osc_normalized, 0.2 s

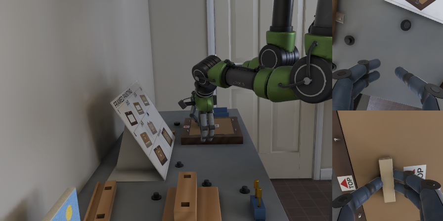R 353 -507 49, -4 0 -100, -100 3 4, 14, tips 0 -15 144, 12 15 146, -12 16 146. L 350 -124 120, 0 0 -100, 22 -98 0, 24, tips 0 21 145, 12 -20 147, -12 -20 146. Base. Camera 361 930 476, 10 -96 -24, -99 -9 -6

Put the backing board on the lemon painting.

[0.001, -0.005, 0.002, 0.000, 0.000, 0.000, 0.71, 0.000, -0.102, 0.034, 0.000, 0.101, 0.034, 0.000, 0.101, 0.037, 0.000, 0.000, 0.000, 0.000, 0.000, 0.000, 0.61, 0.000, 0.000, 0.000, 0.000, 0.000, 0.000, 0.000, 0.000, 0.000, 0.000, 0.000, 0.000]
